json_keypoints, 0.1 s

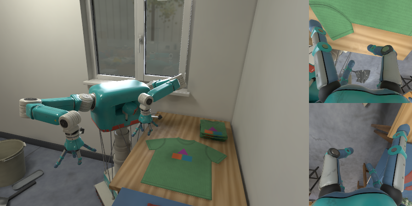R 415 -433 964, 0 0 -100, 100 9 0, 48, tips 0 -31 123, 92 0 112, 0 30 123, -92 0 112. L 382 -15 963, 0 1 -100, 100 8 0, 47, tips 0 30 123, 94 0 110, 0 -30 123, -94 0 110. Base. Camera 1205 -554 1560, -75 55 -38, 58 81 3
{"right": {"points": [414.9, -433.0, 1084.3, 380.9, -435.8, 964.4, 448.2, -429.5, 964.2], "thumb": [0.0, -30.8, 122.8], "index": [92.0, 0.0, 112.2], "middle": [0.0, 30.2, 123.2], "ring": [-92.0, 0.0, 112.2]}, "left": {"points": [381.7, -15.7, 1083.4, 415.5, -12.2, 963.5, 348.5, -17.9, 963.3], "thumb": [0.0, 30.2, 122.8], "index": [94.4, 0.0, 110.2], "middle": [0.0, -30.4, 123.3], "ring": [-94.4, 0.0, 110.2]}, "base": [0.0, 0.0, 0.000]}

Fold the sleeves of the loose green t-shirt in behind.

{"right": {"points": [415.0, -433.0, 1084.3, 380.9, -435.9, 964.4, 448.4, -429.6, 964.2], "thumb": [0.0, -31.0, 122.9], "index": [95.9, 0.0, 108.3], "middle": [0.0, 30.4, 123.2], "ring": [-95.9, 0.0, 108.3]}, "left": {"points": [381.7, -15.9, 1083.5, 415.7, -12.3, 963.6, 348.2, -18.0, 963.4], "thumb": [0.0, 30.4, 122.8], "index": [96.7, 0.0, 108.0], "middle": [0.0, -31.2, 123.3], "ring": [-96.7, 0.0, 108.0]}, "base": [1.2, -5.3, 0.118]}
